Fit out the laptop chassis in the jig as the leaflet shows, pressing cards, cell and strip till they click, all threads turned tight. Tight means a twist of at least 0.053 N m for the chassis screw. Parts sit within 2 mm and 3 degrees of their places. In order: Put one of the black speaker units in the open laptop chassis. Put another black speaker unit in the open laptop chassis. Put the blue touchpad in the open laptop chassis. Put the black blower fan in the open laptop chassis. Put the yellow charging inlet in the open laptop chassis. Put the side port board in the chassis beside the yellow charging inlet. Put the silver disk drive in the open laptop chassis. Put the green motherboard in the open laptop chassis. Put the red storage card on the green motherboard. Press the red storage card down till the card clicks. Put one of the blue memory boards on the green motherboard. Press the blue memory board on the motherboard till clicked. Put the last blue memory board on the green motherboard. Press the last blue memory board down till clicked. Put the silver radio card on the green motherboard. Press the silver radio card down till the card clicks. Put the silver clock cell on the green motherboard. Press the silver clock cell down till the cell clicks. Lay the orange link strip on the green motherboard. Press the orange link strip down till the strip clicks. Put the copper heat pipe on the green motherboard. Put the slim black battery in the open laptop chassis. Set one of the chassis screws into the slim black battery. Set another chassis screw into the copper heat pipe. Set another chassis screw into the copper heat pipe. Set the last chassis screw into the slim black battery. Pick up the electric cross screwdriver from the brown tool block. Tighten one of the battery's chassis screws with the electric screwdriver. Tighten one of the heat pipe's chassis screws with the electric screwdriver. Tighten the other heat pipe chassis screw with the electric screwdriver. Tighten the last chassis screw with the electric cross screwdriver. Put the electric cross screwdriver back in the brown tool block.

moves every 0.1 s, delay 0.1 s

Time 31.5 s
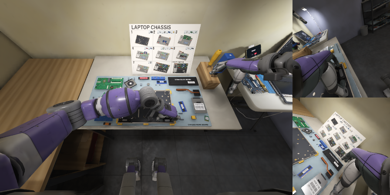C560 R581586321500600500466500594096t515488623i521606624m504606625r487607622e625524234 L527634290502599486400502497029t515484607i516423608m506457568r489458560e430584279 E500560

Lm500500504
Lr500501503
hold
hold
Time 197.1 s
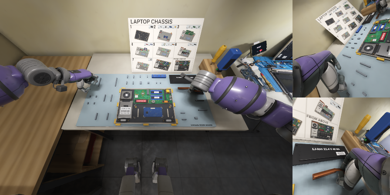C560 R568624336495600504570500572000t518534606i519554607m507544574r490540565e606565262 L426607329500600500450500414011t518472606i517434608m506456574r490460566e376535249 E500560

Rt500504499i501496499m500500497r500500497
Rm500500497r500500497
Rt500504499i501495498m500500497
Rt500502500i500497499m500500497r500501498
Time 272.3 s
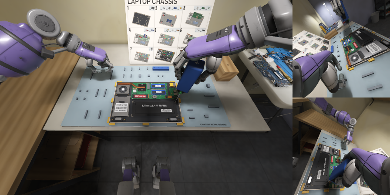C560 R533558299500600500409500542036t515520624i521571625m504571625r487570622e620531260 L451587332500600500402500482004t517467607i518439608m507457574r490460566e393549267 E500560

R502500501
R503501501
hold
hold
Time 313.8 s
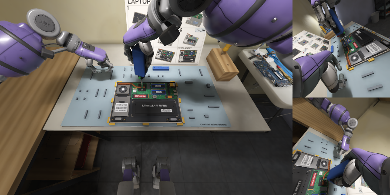C560 R496559318505599512409499542038t515519625i521571626m504572626r488569622e588530293 L451587332500600500402500482004t517467607i518439608m507457574r490460566e393549267 E500560

hold
R500500500
R500502500
R500503500
R500504500
R500505500
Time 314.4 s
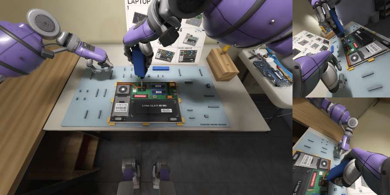C560 R496559318504599512409499542038t515519625i521571626m504572626r488569622e588530293 L451587332500600500402500482004t517467607i518439608m507457574r490460566e393549267 E500560

R501506499
R501506499
hold
hold
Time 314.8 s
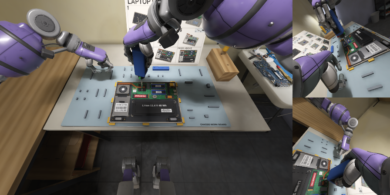C560 R496560318504599513409499542038t514518624i521570625m504572626r488569622e588531293 L451587332500600500402500482004t517467607i518439608m507457574r490460566e393549267 E500560

hold
Rt503512498i500496499r500498499
hold
Rt507513499m500496499
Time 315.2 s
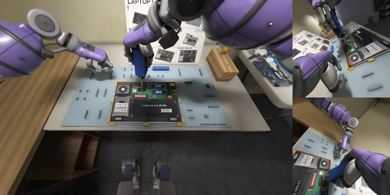C560 R496560318504599513409499541038t511517624i521569625m505572626r488570622e588531293 L451587332500600500402500482004t517467607i518439608m507457574r490460566e393549267 E500560

Rt510514499r500499500
hold
hold
hold
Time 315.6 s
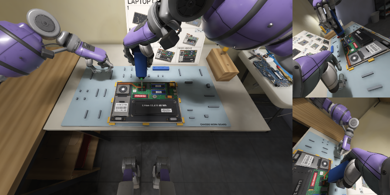C560 R496560318504599513408499540040t507516624i521568625m506574626r488568621e588531293 L451587332500600500402500482004t517467607i518439608m507457574r490460566e393549267 E500560

hold
Ri497493499m499498499
hold
hold
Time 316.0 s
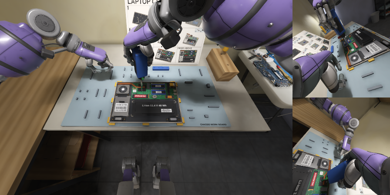C560 R496560318504599513408498539039t504518624i523572625m504571626r488568621e588531293 L451587332500600500402500482004t517467607i518439608m507457574r490460566e393549267 E500560

R500502501500498499500
R500501501500493499500
R501500500500490499500
R501499500500489500500
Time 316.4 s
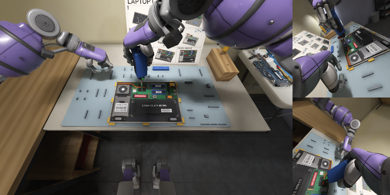C560 R496560318503599513406499534039t506518624i523573626m504572625r488568621e588531293 L451587332500600500402500482004t517467607i518439608m507457574r490460566e393549267 E500560

R501499500500490500500
R501498500500491500500
R500497500500492500500e501497500
R500497500500493500500
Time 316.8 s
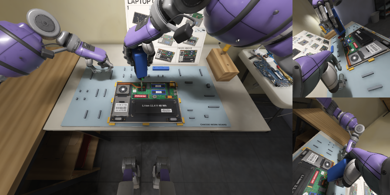C560 R496560318502599513402499518039t512519625i522574626m503571625r488568621e589532293 L451587332500600500402500482004t517467607i518439608m507457574r490460566e393549267 E500560

R500496500500493500500
R500496499500493501500
R500496500500493501500
R500499500500493500500t500511498m501500500
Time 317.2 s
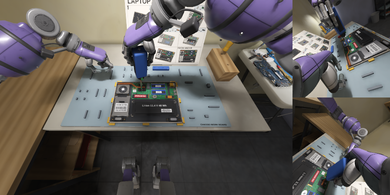C560 R496559318500599513400499507039t518519625i521574626m503570625r488568621e588531293 L451587332500600500402500482004t517467607i518439608m507457574r490460566e393549267 E500560

R500499500500493500500
R500498499500494500500t498511498i499490498
R500498499500494500500
R500498499500495500500
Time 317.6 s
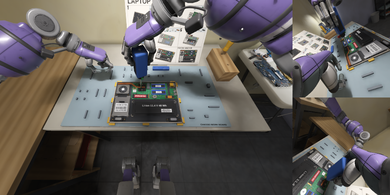C560 R496559318499599513400499497039t518519625i521574626m503571625r488568621e588532293 L451587332500600500402500482004t517467607i518439608m507457574r490460566e393549267 E500560

R500497500500496500500
R500495500500497500500
R500496500
hold
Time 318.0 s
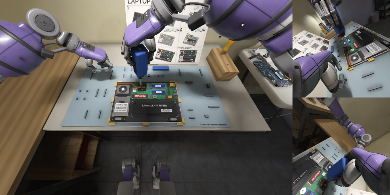C560 R496558317498599513400499491039t516519625i522574626m503571625r488568621e587532293 L451587332500600500402500482004t517467607i518439608m507457574r490460566e393549267 E500560

Rt499511498m501498500
hold
R500498499t499515497i498486497m501497500r500499500
R498496496499502500500t501528493i498479495m501494499r500497499
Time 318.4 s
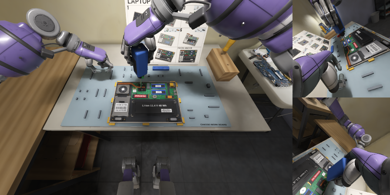C560 R496558317498599513400499491039t516519625i522574626m504571625r488568621e587532293 L451587332500600500402500482004t517467607i518439608m507457574r490460566e393549267 E500560

R496494492499504500500t503541485i498471491m501489497r500495499
R493494487499510499500t504544482i499470490m501488496r500495499
R490495483498517499500i499469489
R489497480497523500500t504542483i499468489m502488496r500497499
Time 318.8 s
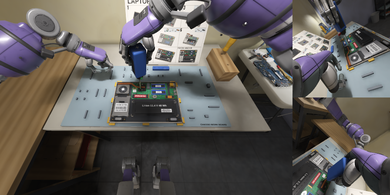C560 R495556314499599512400500498036t515521624i521574626m503570626r488563620e587531294 L451587332500600500402500482004t517467607i518439608m507457574r490460566e393549267 E500560

R488498478496526500500r500497500e495485503
R488499478496524500500
R489500480497519501500
R492503485498512501500r500501500
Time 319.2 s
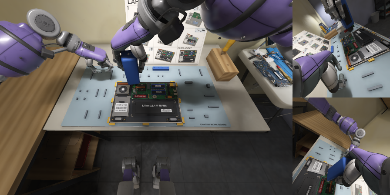C560 R490556306503600507405501531036t515522624i521574626m504570626r488560620e584526295 L451587332500600500402500482004t517467607i518439608m507457574r490460566e393549267 E500560

R495505490499506500500r500502501
hold
R499501498r500499500
Rr499500500
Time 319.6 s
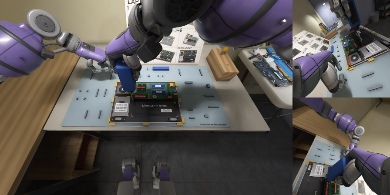C560 R488557301503600505409501542036t515522625i521574626m504570626r488561621e581525296 L451587332500600500402500482004t517467607i518439608m507457574r490460566e393549267 E500560

hold
R500500500t503542483r500502500
hold
hold
R500500501r500497499
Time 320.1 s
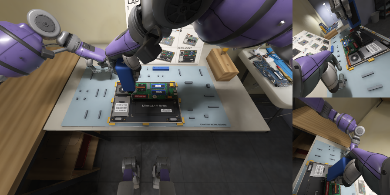C560 R488558301503600505409501542036t514522624i521574626m504571626r488562621e581526297 L451587332500600500402500482004t517467607i518439608m507457574r490460566e393549267 E500560

hold
R500500501
Rt505542483m502488496r500500501
R500500500
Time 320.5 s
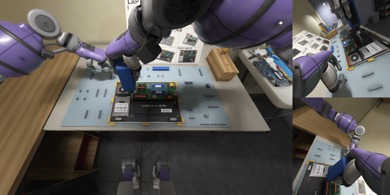C560 R488558301503600505409501542036t514522624i521574626m504571626r488559620e581526297 L451587332500600500402500482004t517467607i518439608m507457574r490460566e393549267 E500560

R500501499r500503501
R500501499r500504501
R500501500
Rr500499500
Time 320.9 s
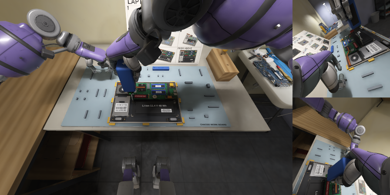C560 R488559301503600505409501542036t514522624i521574626m504571626r488563621e581526296 L451587332500600500402500482004t517467607i518439608m507457574r490460566e393549267 E500560

hold
hold
R500497500i498467488r500501500
R500496500
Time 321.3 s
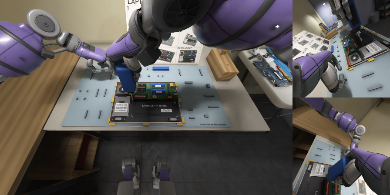C560 R488559301503600505409501542036t514522624i521574626m504571626r488561621e581526296 L451587332500600500402500482004t517467607i518439608m507457574r490460566e393549267 E500560

hold
R499498500i502470491m503488496r500499499
hold
Rt502542482i502469490r500498499
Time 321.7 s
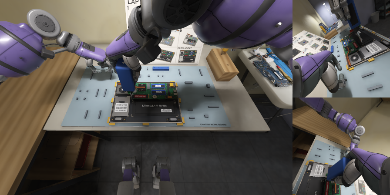C560 R487558301503600505409501542036t516522625i519575626m503570626r488562621e581526297 L451587332500600500402500482004t517467607i518439608m507457574r490460566e393549267 E500560

R500500500i500467488r500497499
R500501500
hold
R500501500t503541483i497467488m502488496r500502501
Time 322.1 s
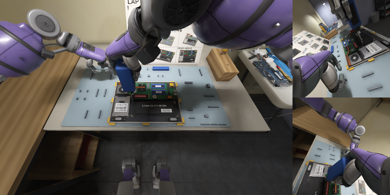C560 R487559301503600505409501542035t514522624i523574626m505571626r488559620e581526297 L451587332500600500402500482004t517467607i518439608m507457574r490460566e393549267 E500560

hold
hold
Rt506542483i499468489
Ri500469490m502488496
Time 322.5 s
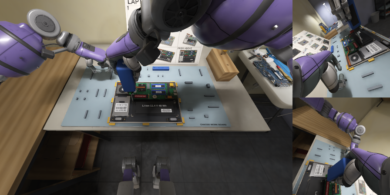C560 R487559301503600505409501542036t513521624i520574626m504571626r488561621e581526297 L451587332500600500402500482004t517467607i518439608m507457574r490460566e393549267 E500560

hold
R500497499
R500496499i499468489
R500496500
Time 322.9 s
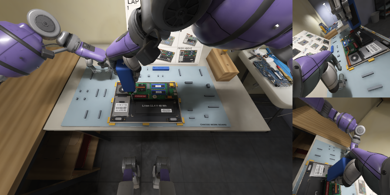C560 R487559301503600505409501542036t514522624i521574626m504571626r488561621e581526297 L451587332500600500402500482004t517467607i518439608m507457574r490460566e393549267 E500560

R500498501
hold
hold
R500500500
R500501500
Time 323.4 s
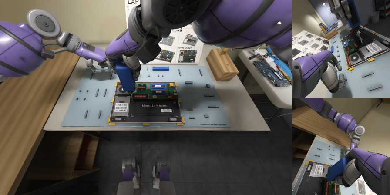C560 R487558302503600505409501542036t514522624i521574626m504571626r488561621e581526297 L451587332500600500402500482004t517467607i518439608m507457574r490460566e393549267 E500560

R500501500
R500501500
hold
hold
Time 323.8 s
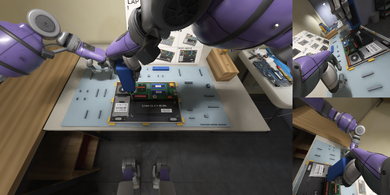C560 R487559302503600505409501542036t514522624i521574626m504571626r488561621e581526297 L451587332500600500402500482004t517467607i518439608m507457574r490460566e393549267 E500560

hold
R500497500
R500496500
hold
R500498499
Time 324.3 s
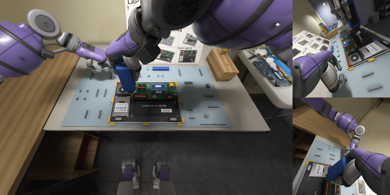C560 R487558302503600505409501542036t514522624i521574626m504571626r488561621e581526297 L451587332500600500402500482004t517467607i518439608m507457574r490460566e393549267 E500560

hold
hold
R500500500
R500501500
R500502500
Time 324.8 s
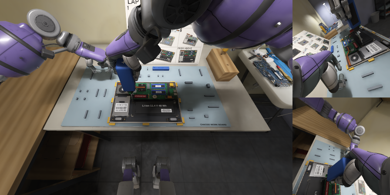C560 R487558301503600505409501542036t514522624i521574626m504571626r488561621e581526297 L451587332500600500402500482004t517467607i518439608m507457574r490460566e393549267 E500560

hold
hold
hold
R500501500
R500502500
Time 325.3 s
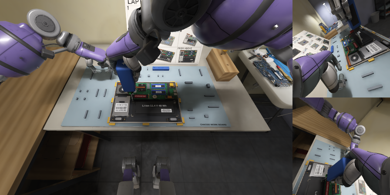C560 R487559302503600505409501542036t514522624i521574626m504571626r488561621e581527297 L451587332500600500402500482004t517467607i518439608m507457574r490460566e393549267 E500560

R500503499
R500504499
R500506500
R500507500
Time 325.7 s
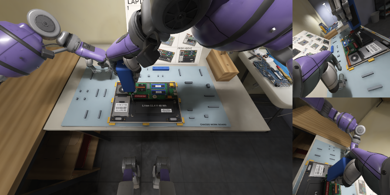C560 R487560302503600505409500542036t514522624i521574626m504571626r488561621e581527297 L451587332500600500402500482004t517467607i518439608m507457574r490460566e393549267 E500560

Rt507542483
hold
hold
hold
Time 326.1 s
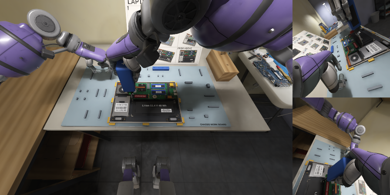C560 R487560302503600506409500542036t514522624i521574626m504571626r488561621e581527297 L451587332500600500402500482004t517467607i518439608m507457574r490460566e393549267 E500560

hold
hold
hold
hold
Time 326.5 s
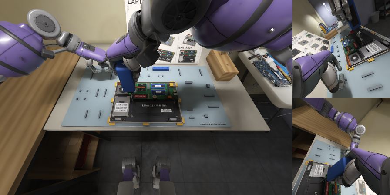C560 R487560302503600505409500542036t514522624i521574626m504571626r488561621e581527297 L451587332500600500402500482004t517467607i518439608m507457574r490460566e393549267 E500560

hold
hold
hold
hold
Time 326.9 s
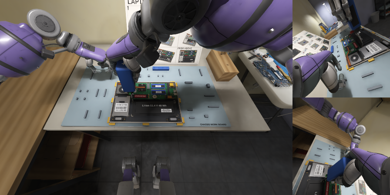C560 R487560302503600505409501542036t514522624i521574626m504571626r488561621e581527297 L451587332500600500402500482004t517467607i518439608m507457574r490460566e393549267 E500560

hold
hold
hold
hold
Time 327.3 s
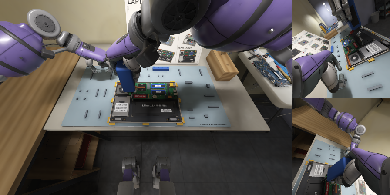C560 R487560302503600505409501542036t514522624i521574626m504571626r488561621e581527297 L451587332500600500402500482004t517467607i518439608m507457574r490460566e393549267 E500560

hold
hold
hold
hold
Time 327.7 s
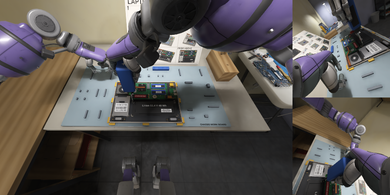C560 R487560302503600505409501542036t514522624i521574626m504571626r488561621e581527297 L451587332500600500402500482004t517467607i518439608m507457574r490460566e393549267 E500560

hold
hold
hold
hold
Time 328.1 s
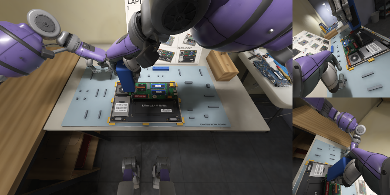C560 R487560302503600505409501542036t514522624i521574626m504571626r488561621e581527297 L451587332500600500402500482004t517467607i518439608m507457574r490460566e393549267 E500560

hold
hold
hold
hold
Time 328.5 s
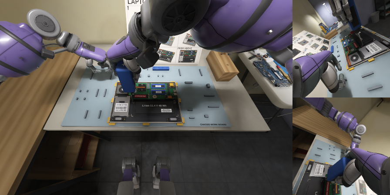C560 R487560302503600505409501542036t515522624i521574626m504571626r488561621e581527297 L451587332500600500402500482004t517467607i518439608m507457574r490460566e393549267 E500560

hold
hold
Rt509542483
hold
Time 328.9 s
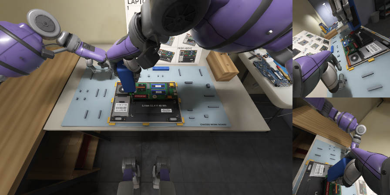C560 R487560302503600505409501541036t510522624i522574626m505571626r488561621e581528297 L451587332500600500402500482004t517467607i518439608m507457574r490460566e393549267 E500560

Rt513542483i498468489
hold
Rt517542483
Rt520542483
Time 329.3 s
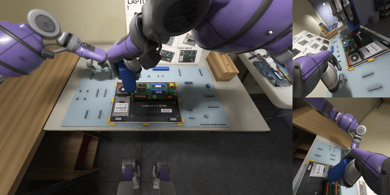C560 R487561302502600505408500540035t505522623i523573626m506572626r488561621e582528296 L451587332500600500402500482004t517467607i518439608m507457574r490460566e393549267 E500560

Rt521542482i496469489
hold
Rt522542482m500487497
hold
Rt524543482i497469490
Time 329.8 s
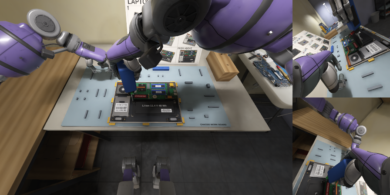C560 R487561301502600505408500540035t505522623i523573626m506572626r488561621e582528296 L451587332500600500402500482004t517467607i518439608m507457574r490460566e393549267 E500560

hold
hold
hold
hold
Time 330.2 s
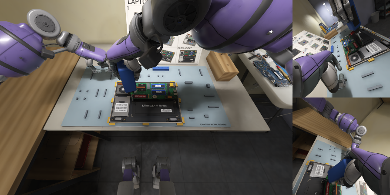C560 R487560301502600505408500539036t506522624i523574626m505572626r488561621e582528296 L451587332500600500402500482004t517467607i518439608m507457574r490460566e393549267 E500560

hold
hold
R501503500500501499500t523541483i497471490m500488496
R501502500500498499500t523533489i497475493m500491498
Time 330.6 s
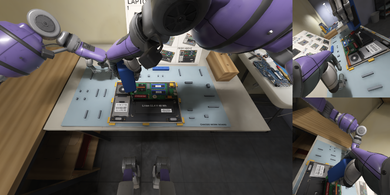C560 R487560301502600505408500539036t507522624i523574626m505572626r488561621e582528296 L451587332500600500402500482004t517467607i518439608m507457574r490460566e393549267 E500560

R501501500500496499500t519526493i497480495m500493498r500501500
R501500500500495499500t517521495i497482496m500494499
R501499500499495499500t514518496i497484497m500495499
R500498500500496499500t512516497i497486497
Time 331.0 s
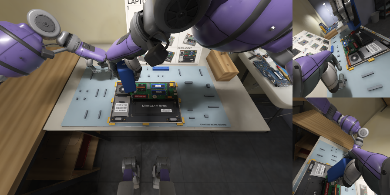C560 R487560301502600506405500531037t511521624i523574626m505572626r488562621e582529296 L451587332500600500402500482004t517467607i518439608m507457574r490460566e393549267 E500560

R500498499500497499500t510514497m500496499
R500497499500497500500t509513498i498487498
R500496500500497500500t508513498i498488498m500497499
R500496500500497500500t507513498
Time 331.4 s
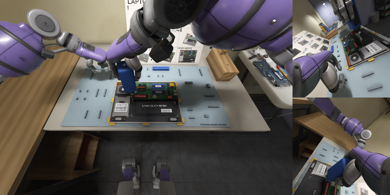C560 R487560301502600505403501524038t514520625i522574626m504571626r488562621e582529296 L451587332500600500402500482004t517467607i518439608m507457574r490460566e393549267 E500560

R500496500500496500500t505512498
R500496500500494500500i498489498
R500496500500493500500
R500498500500494500500t501511498m501499500e500497500
